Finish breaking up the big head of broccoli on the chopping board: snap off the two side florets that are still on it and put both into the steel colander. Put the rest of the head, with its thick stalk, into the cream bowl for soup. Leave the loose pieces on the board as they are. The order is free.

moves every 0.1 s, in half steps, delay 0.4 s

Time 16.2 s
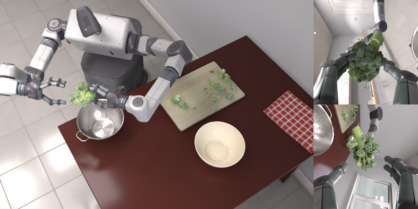C556 R400797463599515498515404524086t500448646i512551647m488551647e336856533 L430802467408515537509598485058t500543645i512472646m488464646e529802531

hold
hold
hold
R497494508 L498496506
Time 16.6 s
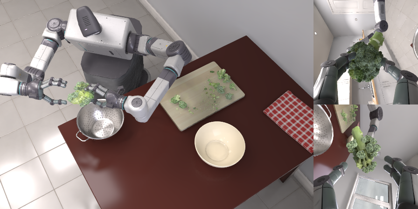C556 R401797463599515498515404524086t500448646i512551647m488551647e337856533 L429802467408514537509598485058t500543645i512472646m488464646e529802530

R497492508
hold
hold
R498498503
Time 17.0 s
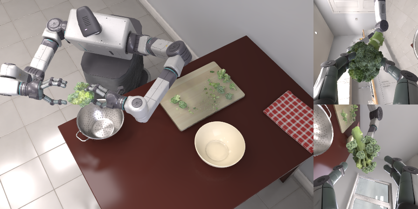C556 R401797463599515498515404524086t500448646i512551647m488551647e337856533 L429802467408514537509599485058t500543645i512472646m488464646e529802530

hold
hold
hold
hold
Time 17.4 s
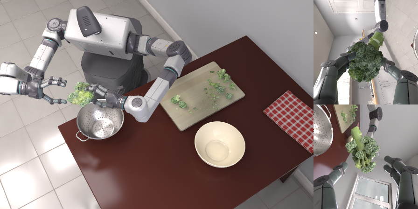C556 R400796464599515498515404524086t500448646i512551647m488551647e336856533 L429802467408514537509599485058t500543645i512472646m488464646e529802530

hold
hold
hold
hold
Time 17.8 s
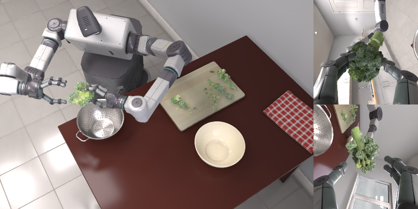C556 R400796464599515498515404524086t500448646i512551647m488551647e336856533 L429802467408514537509599485058t500543645i512472646m488464646e529802530

Li500524492
R500496503
R517494504499500504500
R535494506499502512500
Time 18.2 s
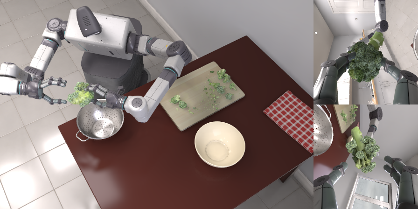C556 R400796464599515498515404524086t500448646i512551647m488551647e336856533 L429802467408514537509599485058t500543645i512472646m488464646e529802530

R545494505498504513500e511474495
R545496502499504512500
R538498502500502507500
R532502503499500504500
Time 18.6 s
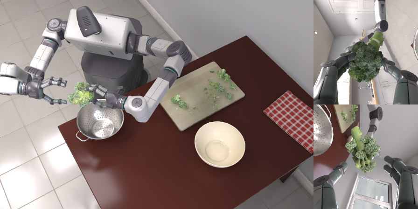C556 R402796464599516498516404524086t500448646i512551647m488551647e337855533 L429802467408514537509599485058t500543645i512472646m488464646e529802530

R529504501
R523502502
R517500504
hold
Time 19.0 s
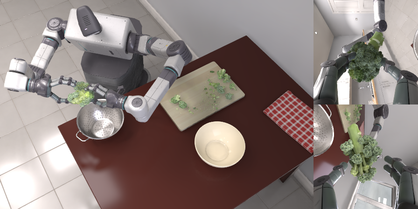C556 R411796464597524496524406524086t500448646i512551647m488551647e339851532 L429802467408514537509599485058t500543645i512472646m488464646e529802530

hold
hold
hold
R498498503
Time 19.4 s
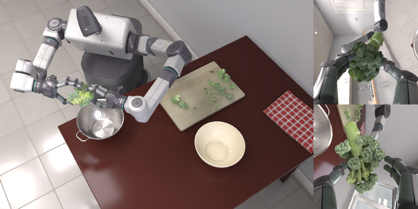C556 R416797464597524496525406525086t500448646i512551647m488551647e342851532 L429802467408514537509599485058t500543645i512472646m488464646e529802530

Rt500506500i500496500m500496500
hold
Ri500496500m500496500
Ri500496500m500496500
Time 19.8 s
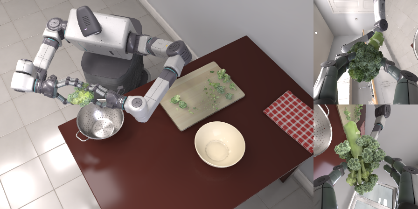C556 R416797464597524496525406525086t500448646i512551647m488551647e342851532 L429802467408514537509599485058t500543645i512472646m488464646e529802530

Ri500496500m500496500
Ri500496500m500496500
Rt500502500i500495500m500495500
Rt500503500i500495500m500495500
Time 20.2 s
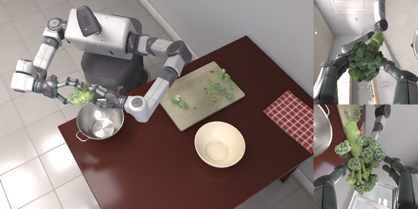C556 R416797464597524496525406525078t500453646i512548647m488548647e342852532 L429802467408514537509599485058t500543645i512472646m488464646e529802530

Ri500495500m500495500
Rt500504500i500495500m500495500
Ri500495500m500495500
Rt500500499i500495500m500495500
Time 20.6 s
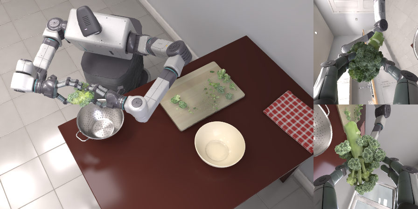C556 R416797464597524496525406525072t500454646i512543647m488543647e342852532 L429802467408514537509599485058t500543645i512472646m488464646e529802530

Ri500495500m500495500
Ri500495500m500495500
Rt500499500i500495500m500495500
Ri500494500m500494500
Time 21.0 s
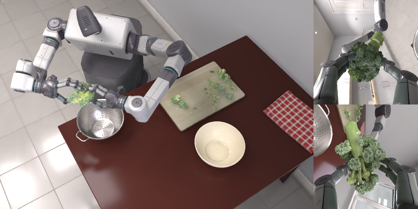C556 R416797464597524496525406525063t500457646i512537647m488537647e342852532 L429802467408514537509599485058t500543645i512472646m488464646e529802530

Ri500494500m500494500
Ri500494499m500494499
Ri500494499m500494499
Ri500494500m500495500
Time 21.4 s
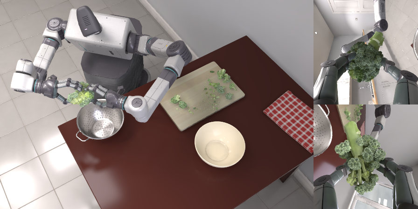C556 R416797464597524496525406525058t500456645i512531647m488531647e342852532 L429802467408514537509599485058t500543645i512472646m488464646e529802530

Rm500501500
Ri500495500m500501500
Ri500494500
Ri500494499
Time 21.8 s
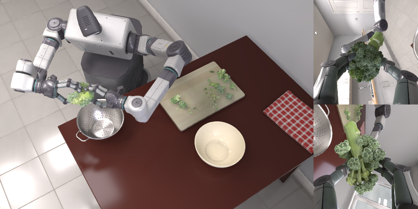C556 R416797464597524496525406525054t500455645i512526647m488525646e342851532 L429802467408514537509599485058t500543645i512472646m488464646e529802530

Ri500493499
Ri500493499
hold
Rt500504500i500496499m500497500
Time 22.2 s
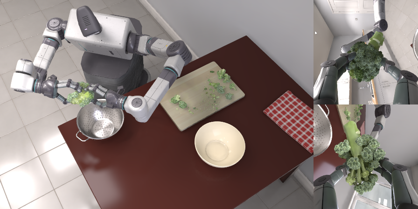C556 R416797464597524496525406525052t500455645i512523647m488526647e342851532 L429802467408514537509598485058t500543645i512472646m488464646e529802530

Rt500518498i500487495m500487497
Rt500531494i500478491m500479493
Rt500535491i500474488m500476491
Rt500533491i500474488m500476490
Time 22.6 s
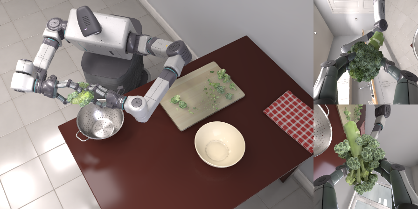C556 R416797464597524496525406525050t500455645i512519647m488526647e342851532 L429802467408514537509598485058t500543645i512473646m488464646e529802530

Rt500534490i500471487m500473490
hold
hold
hold
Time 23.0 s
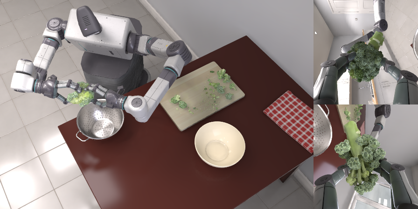C556 R416797463597524496525406524044t500460645i512518647m488523646e342851532 L429802467408514537509598485058t500543645i512473646m488464646e529802530

L504496505494498501500
L508496506492494501500
R498496503 L513494506490492500500
L514494508490492500500
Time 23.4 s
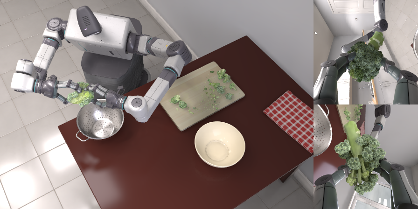C556 R416797463597524496525406525043t500460645i512518647m488523646e342852532 L429802467408514537509598485058t500543645i512473646m488464646e529802530

L511496508489492502500
L509498509489492502500
L510496507490492500500
L510496507490494500500
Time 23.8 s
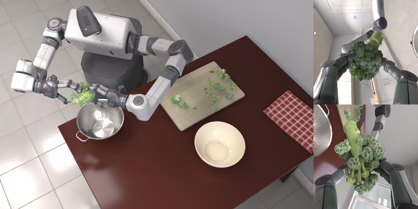C556 R417797464597524496525406525043t500460645i512518647m488523646e342852532 L430802467407515533509598481057t500543645i512472646m488464646e532802532

L510496507492494501500
L511498508492492501500
L523498509493494500500
L534496514494496501500
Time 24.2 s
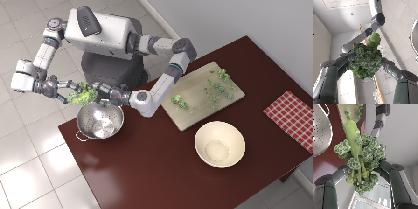C556 R416797463597524496525406525043t500460645i512518647m488523646e342851532 L433802468405516527509596474057t500543645i512472646m488464646e536803536

L538496515i500524493m500525493
L534496514
L520496507
L505496503
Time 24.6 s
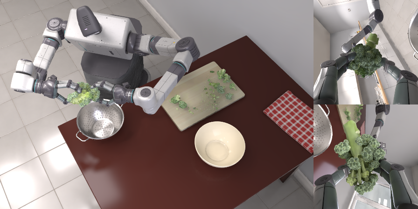C556 R416797463597524496525406525043t500460645i512518647m488523646e342851532 L436802469404517521510594469057t500543645i512472646m488464646e541805540

hold
hold
hold
hold
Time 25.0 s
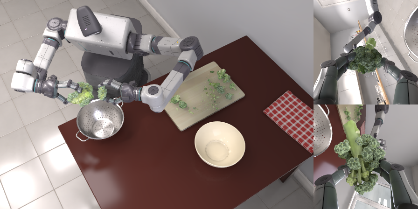C556 R416797464597525496525406525043t500460645i512518647m488523646e342851532 L443802471403516520509594468057t500543645i512472646m488465646e545808543

hold
hold
hold
hold
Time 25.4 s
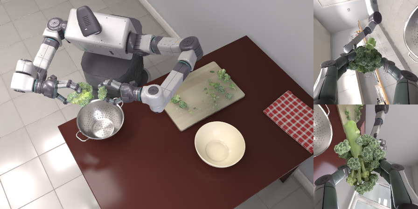C556 R416797463597524496525406525043t500460645i512518647m488523646e342851532 L443802471403517520509594468057t500543645i512472646m488465646e545807543

hold
hold
hold
hold
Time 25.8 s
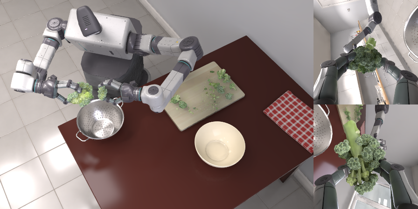C556 R416797463597524496525406525043t500460645i512518647m488523646e342851532 L443802471403517520509594468057t500543645i512472646m488465646e545807543

hold
hold
hold
hold
